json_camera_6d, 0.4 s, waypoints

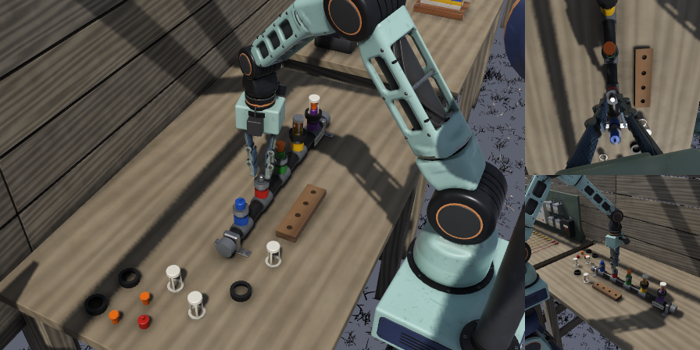R -3 -16 1357, 1 75 66, 96 17 -20, 22. Base. Camera 1004, -1 -76 -65
{"arm": {"position": [-0.003, -0.016, 1.357], "rotation": [0.265, -0.634, 0.727, 0.964, 0.169, -0.205], "gripper": 0.022}, "base": [0.000, 0.000, 0.000]}

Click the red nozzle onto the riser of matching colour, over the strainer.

{"arm": {"position": [-0.045, -0.002, 1.290], "rotation": [0.186, -0.644, 0.742, 0.982, 0.119, -0.144], "gripper": 0.037}, "base": [0.000, 0.000, 0.000]}
